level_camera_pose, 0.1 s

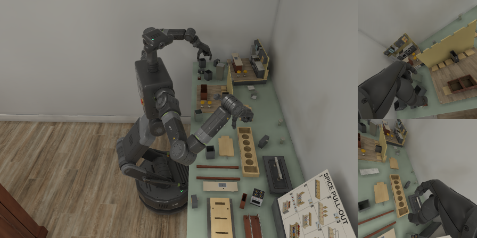R 268 939 935, 1 100 1, 74 -1 67, 59, tips 15 9 124, 24 80 125, 6 85 125, -10 40 67, -22 39 60. L 152 1053 1723, 0 100 0, -99 0 -12, 48, tips 15 -3 124, 15 -90 125, 6 -44 74, -10 -40 66, -21 -39 59. Base. Camera 2124, -2 69 72, 100 3 0
R567735484501600501574499567059t500500500i500500500m500500500r500500500l500500500 L538763681500600500401500488048t500500500i500500500m500500500r500500500l500500500 B500500500

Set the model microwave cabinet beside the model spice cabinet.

R564742487502600503551497586038t500511500i500488500m500488500 Lm500500499
